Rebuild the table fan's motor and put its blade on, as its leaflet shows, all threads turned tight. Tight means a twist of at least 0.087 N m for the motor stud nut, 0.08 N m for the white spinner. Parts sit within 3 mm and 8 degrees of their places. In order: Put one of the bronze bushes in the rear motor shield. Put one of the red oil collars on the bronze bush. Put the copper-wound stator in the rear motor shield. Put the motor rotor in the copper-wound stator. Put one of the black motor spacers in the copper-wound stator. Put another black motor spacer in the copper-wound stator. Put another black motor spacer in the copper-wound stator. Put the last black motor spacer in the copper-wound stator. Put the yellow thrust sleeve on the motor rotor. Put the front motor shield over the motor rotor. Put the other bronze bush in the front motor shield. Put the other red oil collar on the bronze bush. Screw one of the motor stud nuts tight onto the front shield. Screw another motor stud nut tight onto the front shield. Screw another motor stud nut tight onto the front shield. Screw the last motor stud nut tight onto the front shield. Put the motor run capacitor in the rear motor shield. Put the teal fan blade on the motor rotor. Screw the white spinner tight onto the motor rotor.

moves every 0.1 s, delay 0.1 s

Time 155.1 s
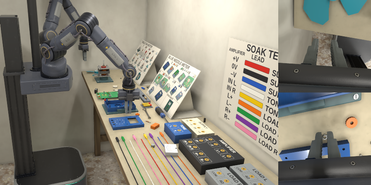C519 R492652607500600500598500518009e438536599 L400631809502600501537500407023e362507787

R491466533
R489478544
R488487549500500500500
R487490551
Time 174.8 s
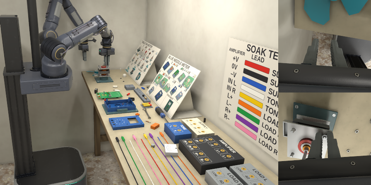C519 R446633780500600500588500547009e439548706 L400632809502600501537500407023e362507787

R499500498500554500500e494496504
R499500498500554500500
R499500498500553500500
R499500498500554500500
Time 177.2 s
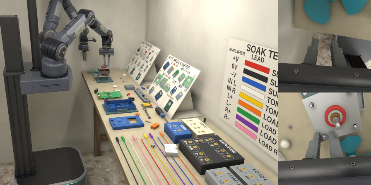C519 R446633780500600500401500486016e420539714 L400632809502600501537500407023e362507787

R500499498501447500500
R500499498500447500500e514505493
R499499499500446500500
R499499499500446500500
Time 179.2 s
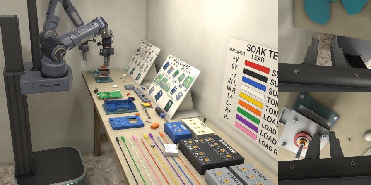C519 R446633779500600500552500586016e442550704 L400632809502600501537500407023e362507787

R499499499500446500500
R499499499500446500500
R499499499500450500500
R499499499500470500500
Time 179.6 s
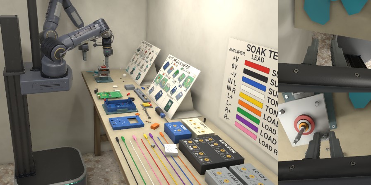C519 R446633780500600500475500597016e443553704 L400632809502600501537500407023e362507787

R500500499500488500500
hold
R499499498501500500484
hold
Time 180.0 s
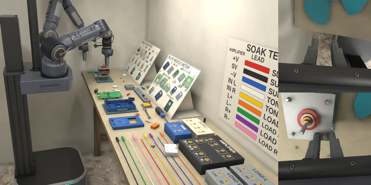C519 R446634780500600500457500590016e444554704 L400632809502600501537500407023e362507787

hold
hold
hold
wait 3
R500499499500523499500e499501502
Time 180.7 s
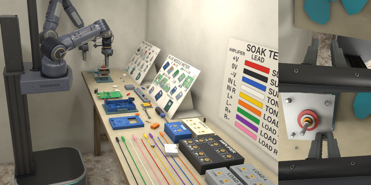C519 R446633780500600500457500590009e444554703 L400632809502600501537500407023e362507787

R500499499500545500500
R500499499500553500500
R500499499500553500500
R500499498500554500500
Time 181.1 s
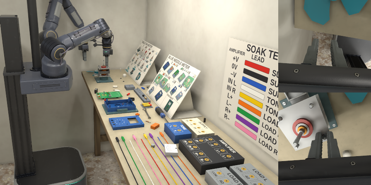C519 R446633780500600500509500600009e443552704 L400631809502600501537500407023e362507787

R500499498500553500500
R500499498499554500500
R500499498499553500500e494496504
R499499498500554500500
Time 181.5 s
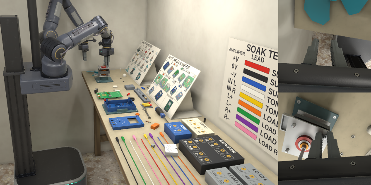C519 R446633780500600500578500562009e440549705 L400632809502600501537500407023e362507787

R499499498500554500500
R499499498500554500500
R499499498499553500500
R499499498499553500500e493498505
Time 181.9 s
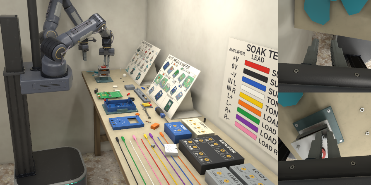C519 R446633780500600501599500486009e437546707 L400632809502600501537500407023e362507787

R499499498500554500500
R499499498500553500500
R499499498500553500500
R499499498500554500500
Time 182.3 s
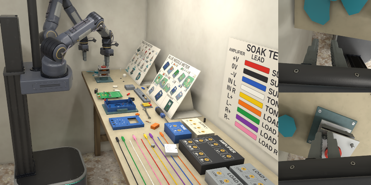C519 R446633780500600500559500419009e434544708 L400632809502600501537500407023e362507787

R498499498500554500500
R498499498500554500500
R498499499500553500500
R498499499500553500500
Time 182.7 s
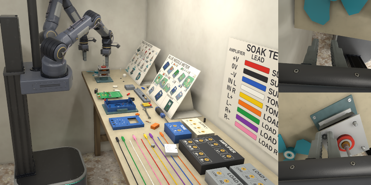C519 R446634780500600500482500402009e429541710 L400632809502600501537500407023e362507787

R498499499500554500500e492499505
R498499499500553500500
R499499499501553500500
R499499499501553500500
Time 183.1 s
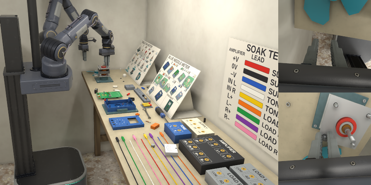C519 R446634779500600500416500445009e425540712 L400632809502600501537500407023e362507787

R499499499500549500510
R499499499500531500507
R499499499500512500500
hold
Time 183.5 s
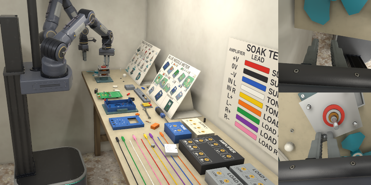C519 R446634779500600500400500509009e420539714 L400632809502600501537500407023e362507787

hold
hold
hold
hold
R500499499500477500500
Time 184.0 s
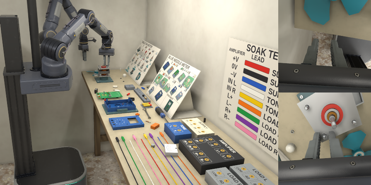C519 R446634780500600500401500510016e420539715 L400632809502600501537500407023e362507787

R499499499500455500500
R499500499500447500500
R500499498500446500500
R500499498501447500500e514504493
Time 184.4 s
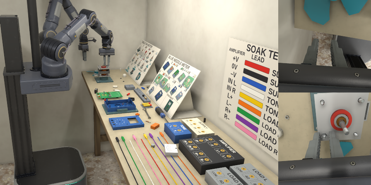C519 R446634780500600500409500458016e423539713 L400632809502600501537500407023e362507787

R499499499501446500500
R499499499500447500500
R499499499500446499500
R500499499500446500500
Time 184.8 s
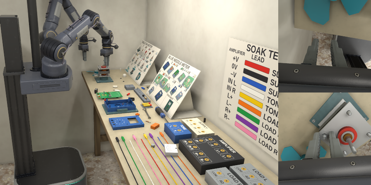C519 R446633780500600500466500406016e428541711 L400632809502600501537500407023e362507787

R500499499500447500500
R500500498500446500500e512508495
R499500498500447500500
R499499499500446500500
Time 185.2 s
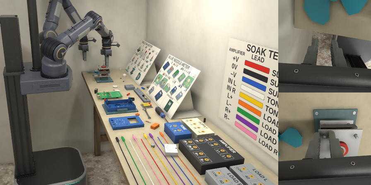C519 R446634780500600500545500410016e433543709 L400632809502600501537500407023e362507787

R499499499500446500500
R500499499500447500500
R500499499500446500500
R499499499500447500500e509508496
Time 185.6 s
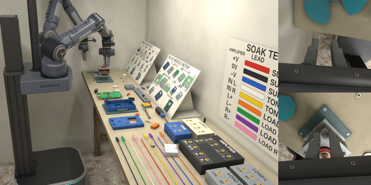C519 R446634780500600500596500471016e436546707 L400632809502600501537500407023e362507787

R499499498500447500500
R499499498500446500500
R499500499500446499500
R499499499501447499500
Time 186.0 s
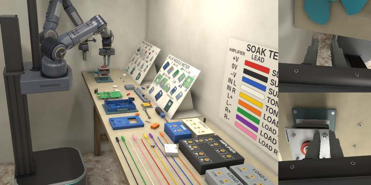C519 R446634779500600500587501549016e440549705 L400632809502600501537500407023e362507787

R499499499500447500500e507510497
R500499499500447500500
R500500499500447500500
R500499498500447500500
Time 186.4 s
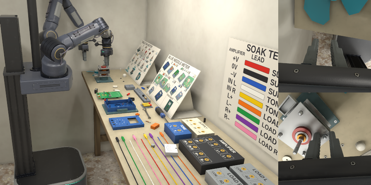C519 R446634780500600500525500597016e443552704 L400632809502600501537500407023e362507787

R499499498500451500500
R499499499500470500500
R499499499500489500500
hold
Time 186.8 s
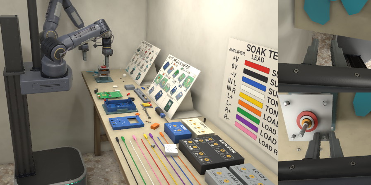C519 R446634779500600500461500592016e444554704 L400631809502600501537500407023e362507787

R499499499500500500484
hold
hold
hold
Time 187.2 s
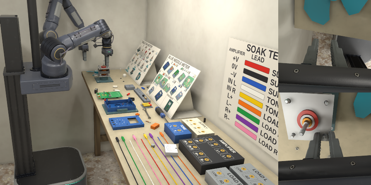C519 R446633780500600500459500591010e444554704 L400632809502600501537500407023e362507787

hold
hold
R500500499501523500500
R500500499501545500500e498497501
R500499499500552500500
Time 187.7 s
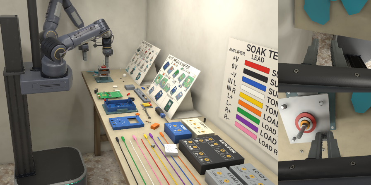C519 R446633780500600500481500598009e444553704 L400631809502600501537500407023e362507787

R500499499500553500500
R500499498500553500500
R499499498500553500500e496496504
R499499498500554500500
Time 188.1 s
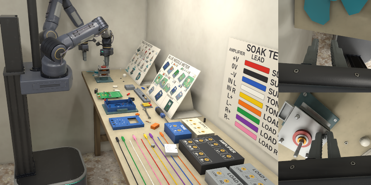C519 R446634780500600501557500582009e442550704 L400632809502600501537500407023e362507787

R499499498500553500500
R499499498499553500500
R499499498499553500500
R499499498500552500500
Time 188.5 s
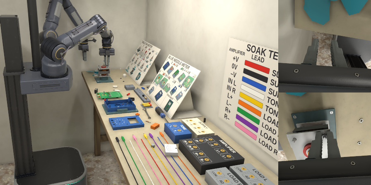C519 R446634780500600500599500516009e439548706 L400632809502600501537500407023e362507787

R499499498500553500500
R499499498500553500500e494497504
R499499498500554500500
R499499498500554500500
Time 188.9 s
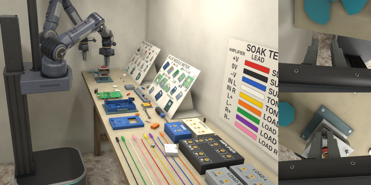C519 R446634780500600500580500440009e436545707 L400632809502600501537500407023e362507787

R499499498500552500500
R499499498500552500500
R499499498500553500500
R499499499500553500500
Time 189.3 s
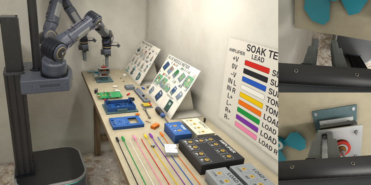C519 R446634780500600500512500401009e431542709 L400632809502600501537500407023e362507787

R499499499500553500500e492498505
R499499499500553500500
R499499499500554500500
R499499499500554500500
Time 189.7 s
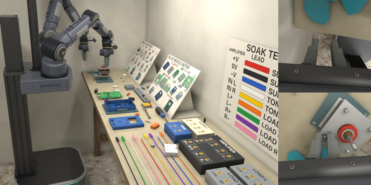C519 R446634779500600500437500422009e427541711 L400631809502600501537500407023e362507787

R499499499501552500500
R499499499501553500500
R499499499500549500510
R499499499500530500507
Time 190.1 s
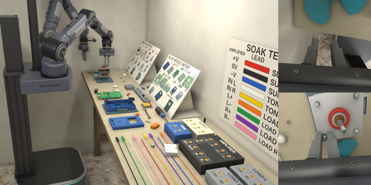C519 R446634779500600500400500491009e422539714 L400632809502600501537500407023e362507787

R499499499500511499500
hold
hold
hold
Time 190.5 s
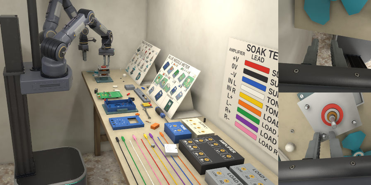C519 R446634780500600500400500509016e420539715 L400632809502600501537500407023e362507787

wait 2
R499499499500476500500
R499499499500453500500e514504494
R500499498500445500500
R500499498500445500500
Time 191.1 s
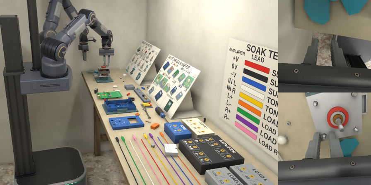C519 R446634780500600500403500475016e422539713 L400632809502600501537500407023e362507787

R499499499500445500500
R499499499500445500500
R500499499500445500500
R500499499500445500500
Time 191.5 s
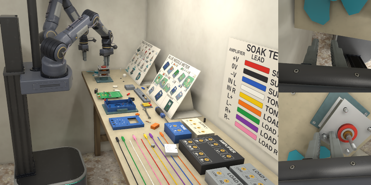C519 R446634779500600500454500411016e427540711 L400632809502600501537500407023e362507787

R499500499500445500500
R499500499500448500500
R499499498500468500500
R499499499500488500500
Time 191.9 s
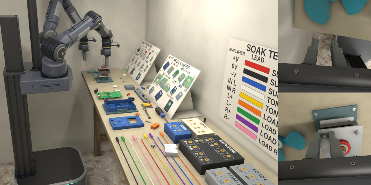C519 R446634780500600500533500405016e432542709 L400632809502600501537500407023e362507787

hold
R499499499500500500484
hold
hold
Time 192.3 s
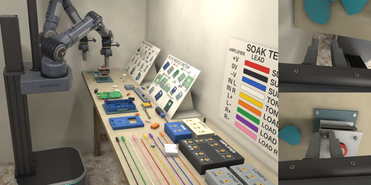C519 R446634780500600500543500410016e432543709 L400632809502600501537500407023e362507787

hold
hold
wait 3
R500499499500521500500e499501501
R500499499500541500500
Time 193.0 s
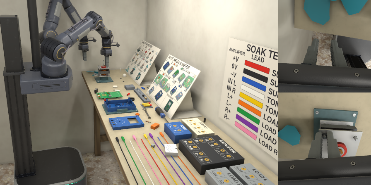C519 R446634779500600500543500410009e432543709 L400632809502600501537500407023e362507787

R500499499500548500500
R500499499500549500500
R499499499500549500500
R499499498500549499500
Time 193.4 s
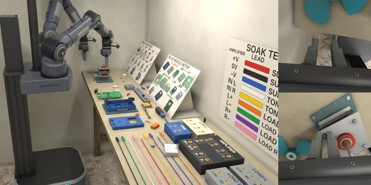C519 R446634780500600500477500403009e429541710 L400632809502600501537500407023e362507787

R499499498500549499500
R499499498500547500500e493498504
R499499498500529500500
hold
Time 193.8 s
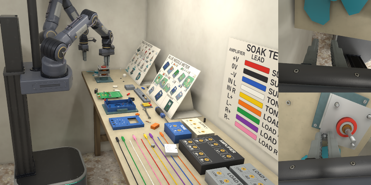C519 R446634780500600500419500441010e425540712 L400632810502600501537500407023e362507787

R499499498500502500500
hold
R499499498500500500510
R499499498500500500506
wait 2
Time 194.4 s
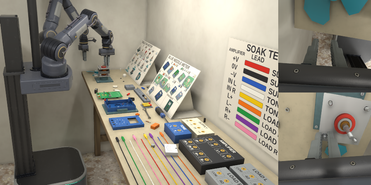C519 R446634780500600500414500450010e424539713 L400632809502600501537500407023e362507787

hold
hold
hold
hold
R500481499
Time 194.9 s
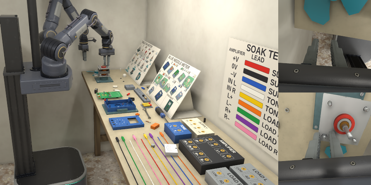C519 R446634779500600500413500450016e424539712 L400632809502600501537500407023e362507787

R500462498
R500450495501498500500
R501452487500495500500 L501497498500499500500
R505469471500490500500 L509489495500498500500
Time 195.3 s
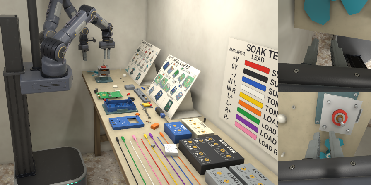C519 R446618778500600501415501448016e423533709 L400631809502600501537500407023e362507787

R509488455500484500500 L520482491500496500500
R511505447499481500500 L533486486500493501500
R511512447499481500500e517485464 L543494483500491501500
R511515448500481500500e517488464 L547498482500491500500
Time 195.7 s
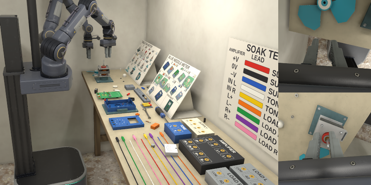C519 R451614759500600500430500429016e426521695 L411626805501600501544500410023e364506784

R511514447500481500500 L548498481500491500500
R510514446500481500500 L548498480500490500500
R510514448500481500500 L547499481500490499500e531512496
R511514448499481500500 L546499481500491499500
